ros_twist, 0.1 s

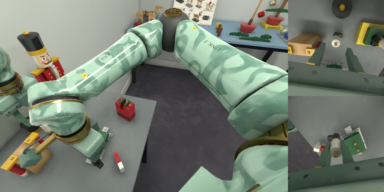R 393 -27 111, -2 1 -100, 93 36 -1, 24. L 614 63 131, 0 1 -100, 52 -86 -1, 51. Base. Camera 185 -50 499, 54 -43 -72, -62 -78 0

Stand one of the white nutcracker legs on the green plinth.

right_twist: {linear: {x: 0.181, y: -0.087, z: 0.040}, angular: {x: 0.05, y: -0.01, z: 0.52}}
right_gripper: {position: 0.013}
left_twist: {linear: {x: 0.000, y: 0.000, z: 0.000}, angular: {x: 0.00, y: 0.00, z: 0.00}}
left_gripper: {position: 0.051}
cmd_vel: {linear: {x: 0.000, y: 0.000}, angular: {z: 0.00}}
